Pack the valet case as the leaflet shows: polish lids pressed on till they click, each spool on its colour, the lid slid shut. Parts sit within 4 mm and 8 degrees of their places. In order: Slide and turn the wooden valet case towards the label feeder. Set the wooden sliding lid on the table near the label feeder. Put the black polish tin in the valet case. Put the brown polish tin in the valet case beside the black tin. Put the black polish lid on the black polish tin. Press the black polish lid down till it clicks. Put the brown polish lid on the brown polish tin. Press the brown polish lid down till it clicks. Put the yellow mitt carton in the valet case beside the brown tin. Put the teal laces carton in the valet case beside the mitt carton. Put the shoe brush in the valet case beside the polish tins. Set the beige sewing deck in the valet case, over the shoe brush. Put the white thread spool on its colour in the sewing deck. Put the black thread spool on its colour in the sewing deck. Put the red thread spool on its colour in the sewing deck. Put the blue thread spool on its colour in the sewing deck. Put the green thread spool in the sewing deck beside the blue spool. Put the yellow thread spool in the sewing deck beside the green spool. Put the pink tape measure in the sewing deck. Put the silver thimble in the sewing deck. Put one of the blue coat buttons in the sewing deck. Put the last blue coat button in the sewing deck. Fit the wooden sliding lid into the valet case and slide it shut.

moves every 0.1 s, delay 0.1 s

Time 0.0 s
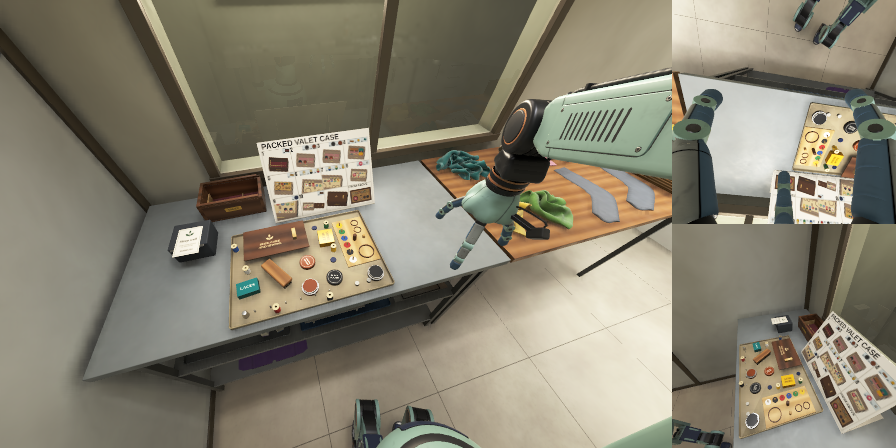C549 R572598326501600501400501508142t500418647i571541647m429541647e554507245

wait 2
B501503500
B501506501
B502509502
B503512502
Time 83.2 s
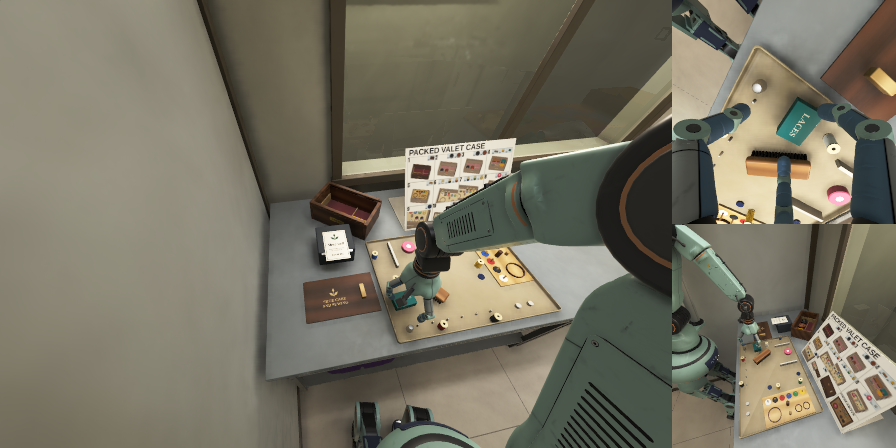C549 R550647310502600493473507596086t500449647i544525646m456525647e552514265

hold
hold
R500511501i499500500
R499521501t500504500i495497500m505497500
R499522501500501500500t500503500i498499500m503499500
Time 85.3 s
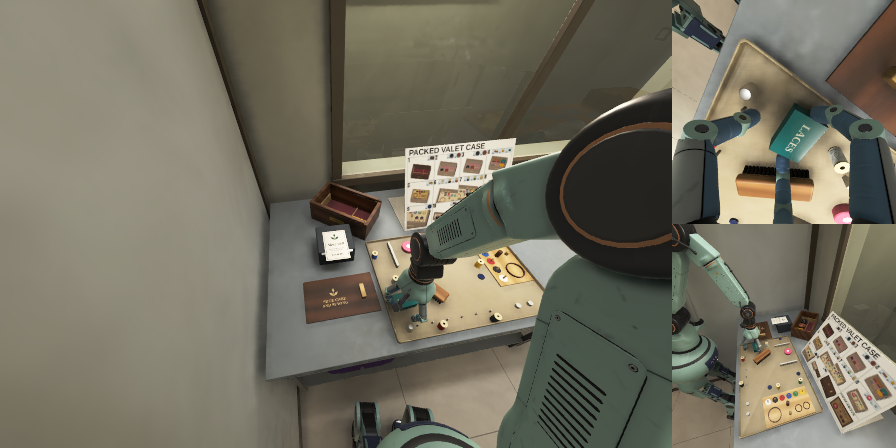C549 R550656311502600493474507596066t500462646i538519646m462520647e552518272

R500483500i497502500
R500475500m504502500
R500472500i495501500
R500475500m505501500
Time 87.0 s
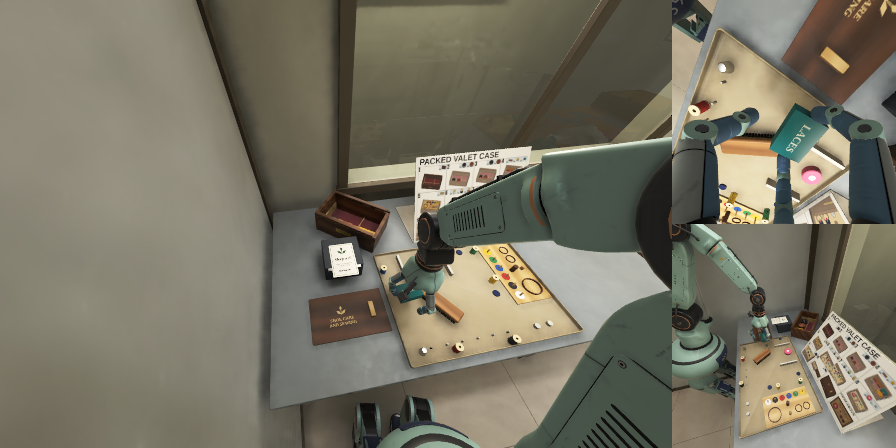C549 R550641311502600493474507596068t500459647i537521647m462521647e552512260

B514507500
Ri489498498
Ri488498498m512498498
hold
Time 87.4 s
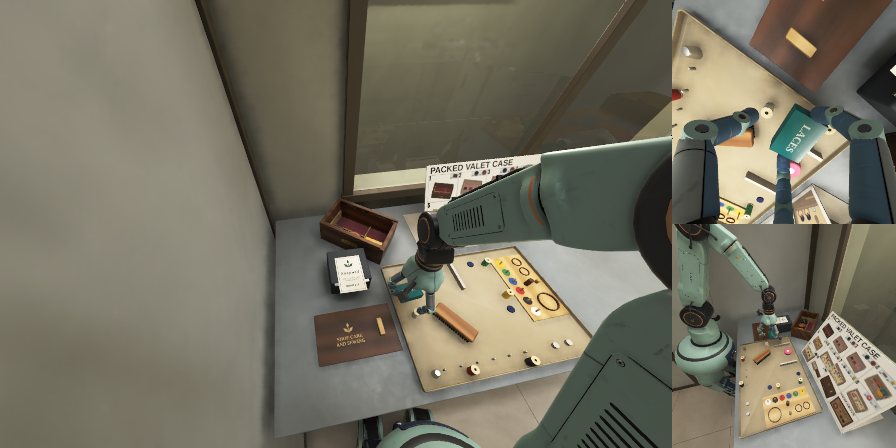C549 R550642311502600493474508596068t500459647i537521647m463521647e552512260

hold
Ri487497498m513498498
hold
Rm514498498
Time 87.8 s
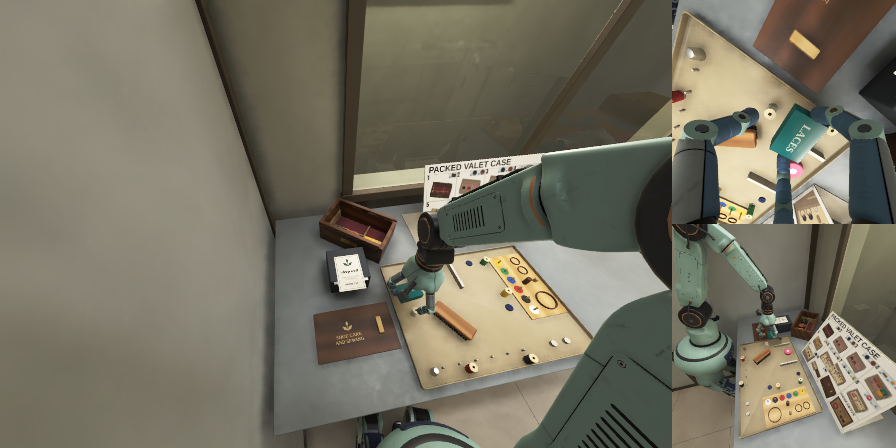C549 R550641311502600493474507596068t500459647i537521647m463521647e552512260

Ri486498498
Rm514497498
Rm515497498
hold
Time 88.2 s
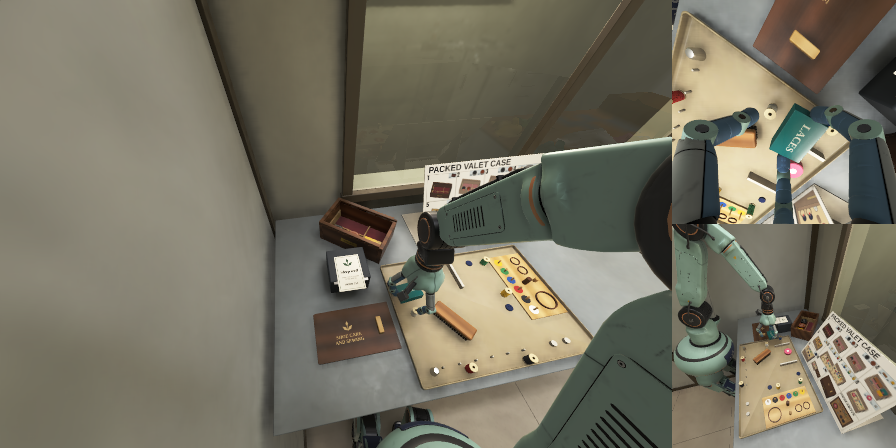C549 R550641311502600493474507596068t500459647i537520647m463521647e552512260

R500491500i485498497
R500479501m515498497
R497471510499503499500i484498497
R492469522498508497500m516498497
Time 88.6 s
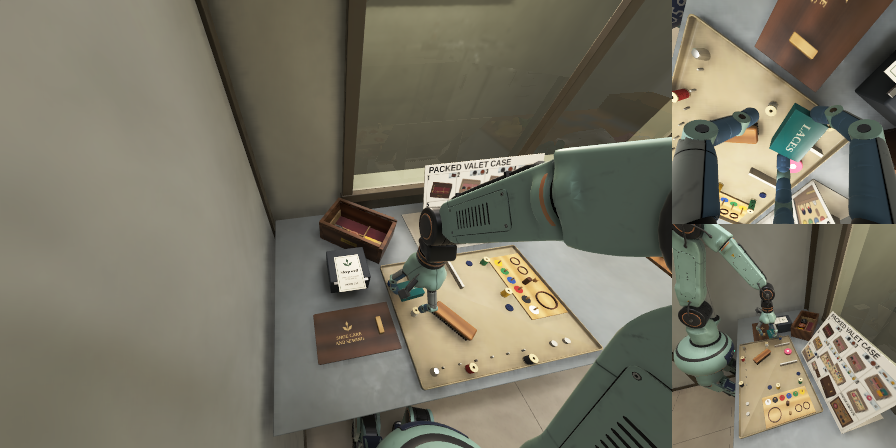C549 R550637311502600493474507596068t500459647i537521647m463520647e552511257

R489478534498512495500i483498497
R487491542498514493500
R486499544497515493500m517498496
R486501545498515493500i483497496
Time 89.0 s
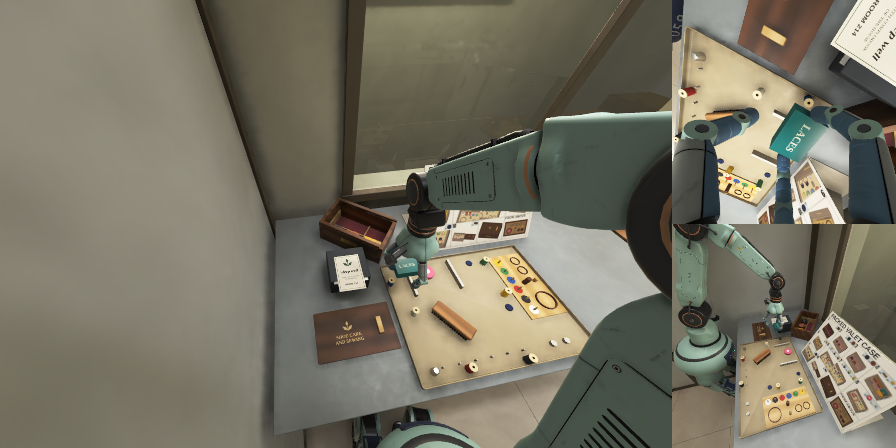C549 R546627324507599490491511599068t500459647i537521647m463521647e550513262

R486501545499515492500i482497496
R485501545499515492500
R486501545500515492500
R486501545500515492500i481497496m518498496
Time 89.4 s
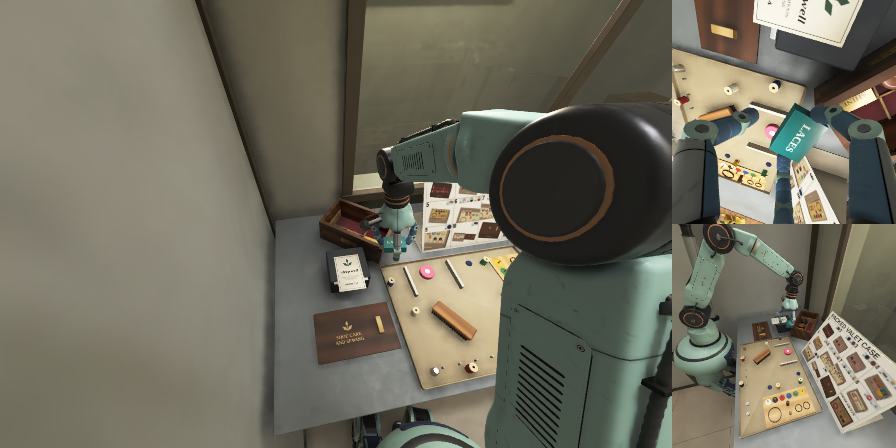C549 R540627344516597484515514598067t500459647i537520647m463521647e545524280

R486501544500515492500
R486502544501514492500
R488503540501512492500
R490504532501510493500i480497496m519497496
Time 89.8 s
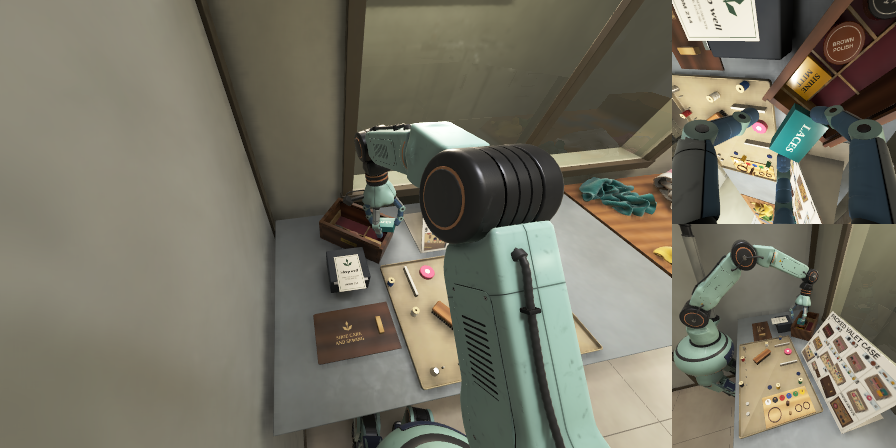C549 R534628364523595479539511591067t500459647i537520647m463521647e538541297

R493508522501507495500
R497511511501504498500
R499508504i480497495
Ri479497495m520498495
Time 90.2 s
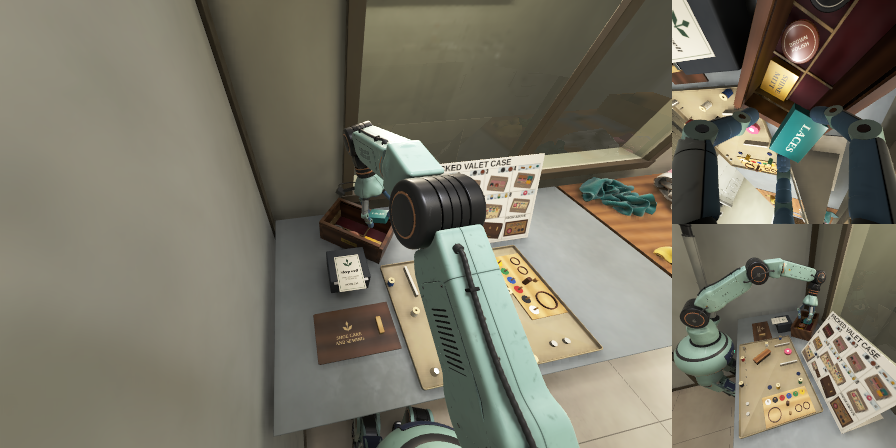C549 R531631374528593477550507586067t500459647i537520647m463520647e535557305

hold
R500500500
hold
Rm521497495
Ri478498495
hold
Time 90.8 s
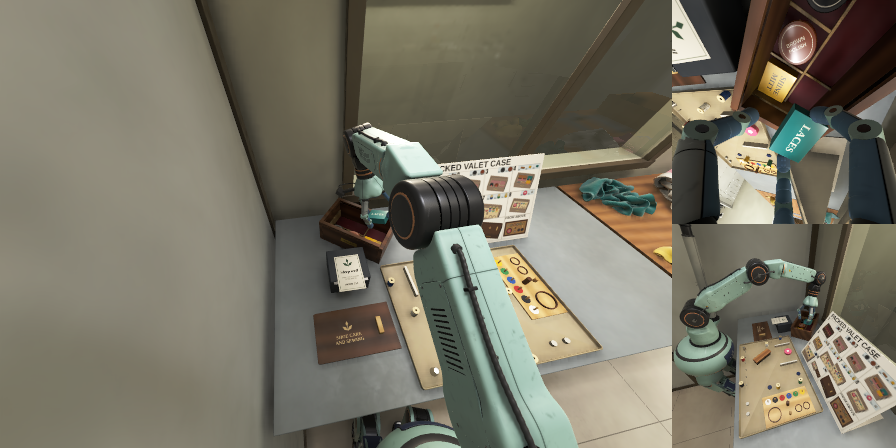C549 R531631374527593477550507586067t500459647i537520647m463520647e534557306

hold
R500508501501500500500m522498495
R499519502502500500500i478497495
R499529502i477497495
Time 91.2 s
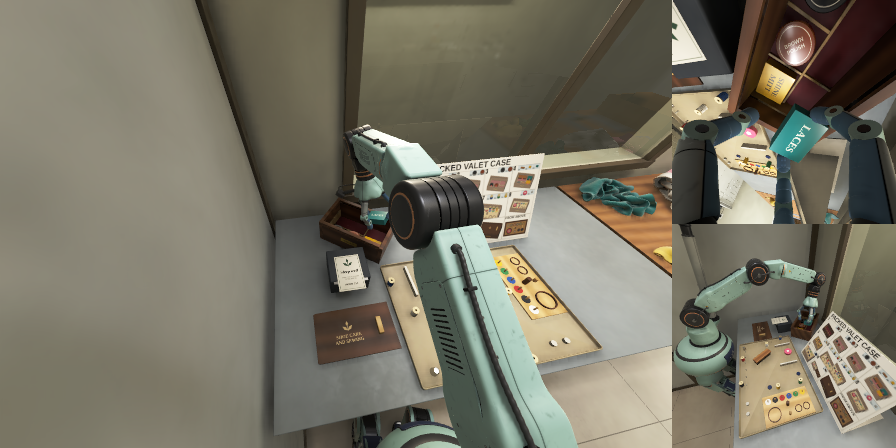C549 R530634374527594478550506586067t500459647i537521647m463521647e534557306

R499535501501500499500
R500534501m523497495
R501527501
R502518500
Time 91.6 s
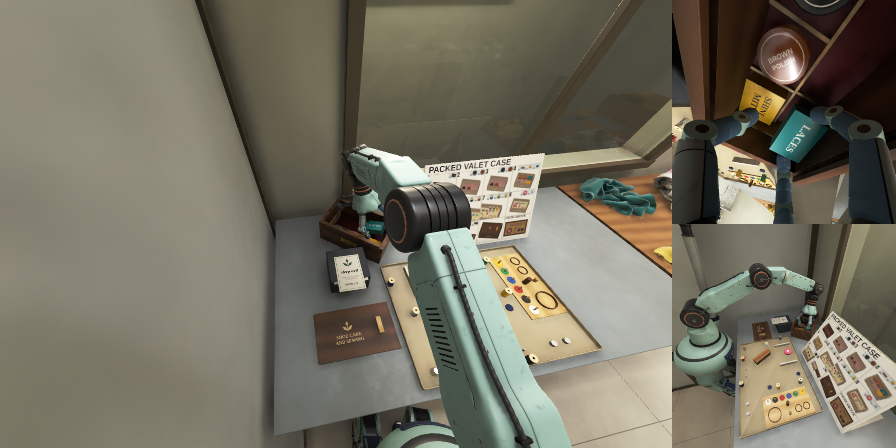C549 R530648375528594479550504586067t500459647i537521647m463521647e534562308

R501511500i476497494m523497494
R500507500
Rm524497494
hold
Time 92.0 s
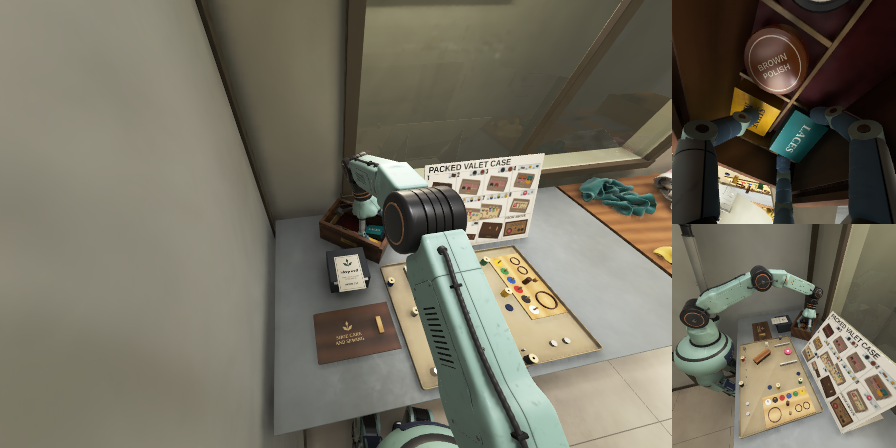C549 R531653375528594479550504586067t500459647i536521646m463521647e534565309

hold
Rt500494500i481499496m520500496
Ri481500496m519501496
Ri482500496m518501496
Ri483501496
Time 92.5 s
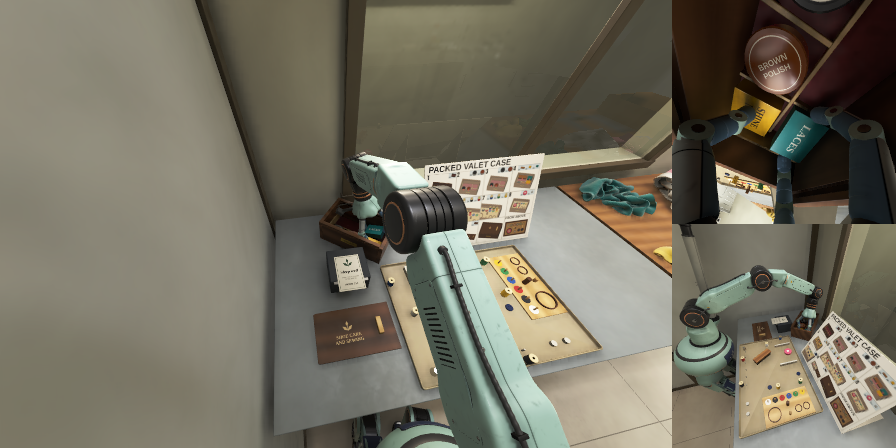C549 R531653375528594479550504586071t500455647i537521646m463522647e534565309

Rm517500496
Ri484500497
R500496500m516499496
R498483501i485499497
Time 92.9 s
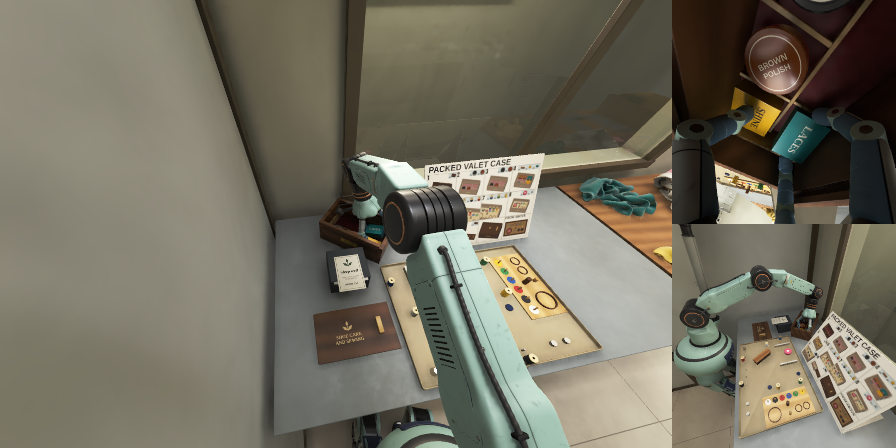C549 R531653375528594479550504586073t500454647i537523646m463524646e534565309

R497468501i486499497m515498497
R498455500m514497497
R503454495500501501500i487499498
R514471480502503502500m513497498
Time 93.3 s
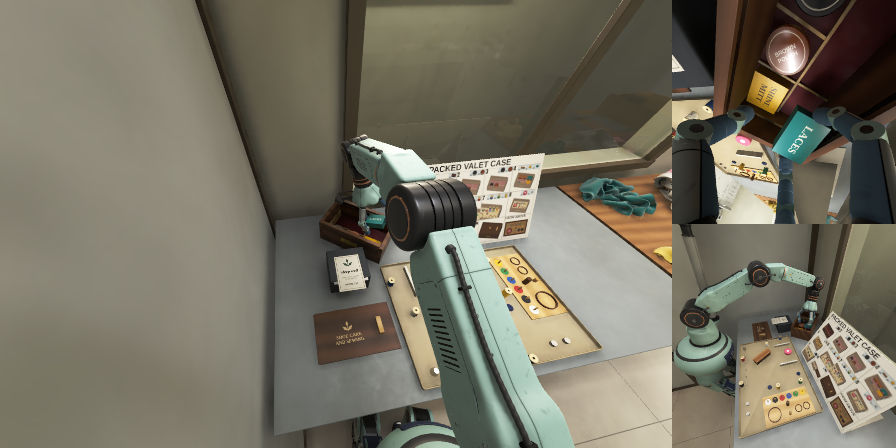C549 R530637375528594480550504586074t500454647i537524646m463524646e534559307

R525489466504504503500i488499498m512497498
R530497456505505503500
R531500454505505503500i489498498m511497498
R532502453505505504500m511497499
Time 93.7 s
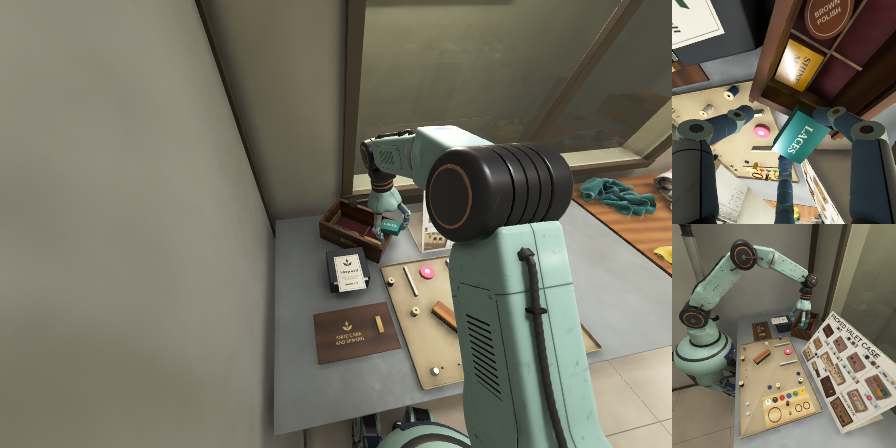C549 R540632360523596484555501583074t500454647i537524646m463523646e541538295

R533502453505505504500i490498499m510497499
R532502454505505504500
R532502453504505504500i491498499m509498499
R531502454504505504500i491498499
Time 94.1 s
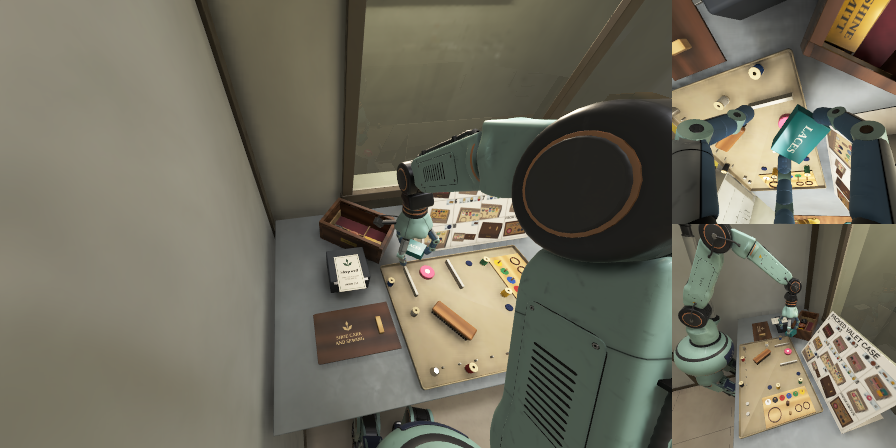C549 R555634340515598491561498579074t500454647i537524646m463522646e549522277

R532502454504506504500i492498499m508499499
R532502455504505504500
R531503455504505504500i493498499
R531504454504505504500m507499500
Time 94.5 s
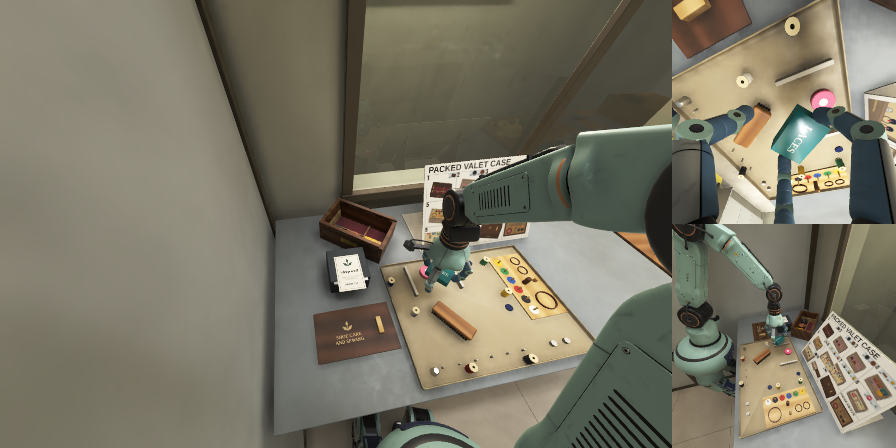C549 R569635319508600497567497574074t500454647i538523646m462522646e555513261

R529509458504505504500i494498499m506499500
R522519469502504503500
R513526481501502501500m506499499
R506523491i495499499m505499499
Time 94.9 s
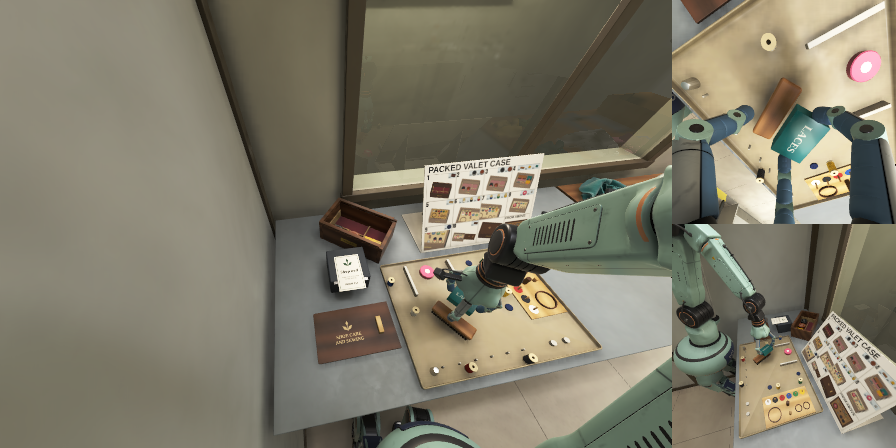C549 R580641304502600502572497569074t500454647i538523646m462523647e558509253

R502516497m505500499
Ri496499499m504500499
R500502500
hold
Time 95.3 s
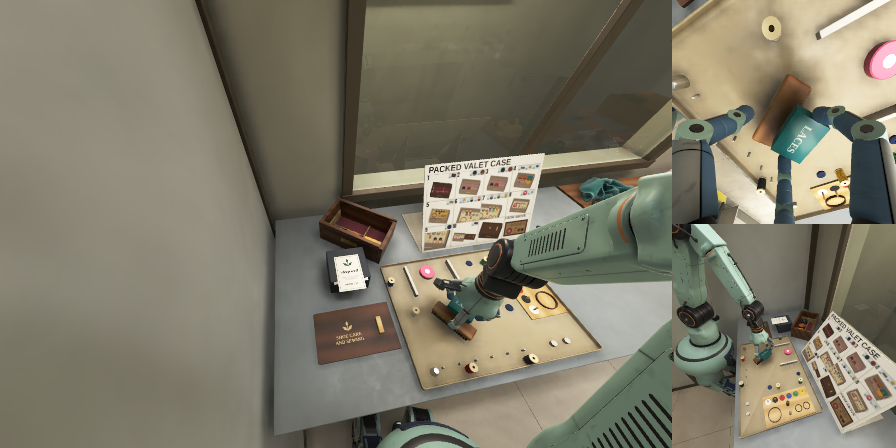C549 R581647302503600502572497569074t500454647i538522646m462523646e561511257

Ri497500500m503500500
hold
Ri498500500
Ri498500500m503500500
Rm502500500
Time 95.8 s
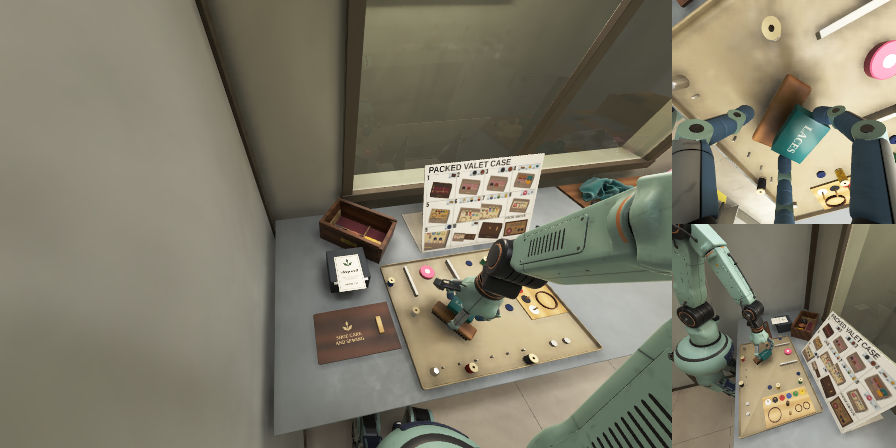C549 R581647302503600502572497569075t500454647i539523646m461523647e561511257

Rt500505500i499500500m501499500
Ri500500501m500499500
Rt500501500i499499500m501499500
Rt500502499i494496499m506497499
Rt500504499i490494498m510494498
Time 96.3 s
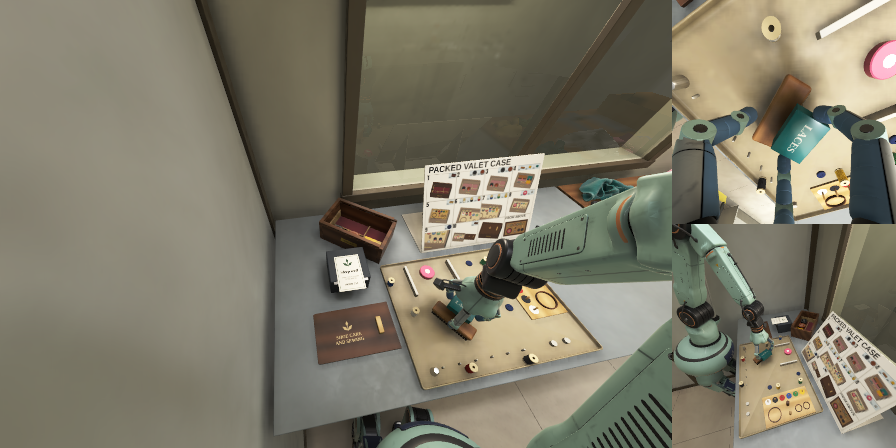C549 R581647302503600502572497569073t500457647i539523647m461523647e561511257

Rt500505499
hold
Rt500498501i498501501m502501501
R499496501t500498501i497502501m503502501
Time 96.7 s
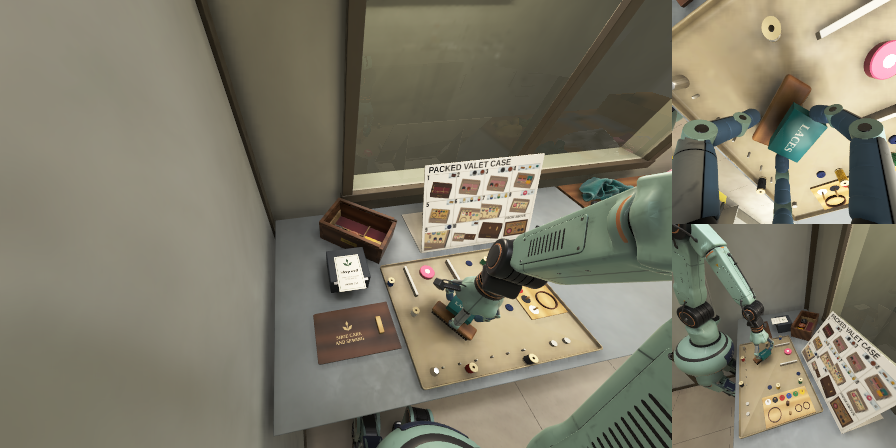C549 R581647302503600502572497569066t500461646i538519646m462519646e561511257

R497486504
R493480511499499499500i495501500m505501500
R483482525497497497500
R474488537496496496500i494500499m506500499
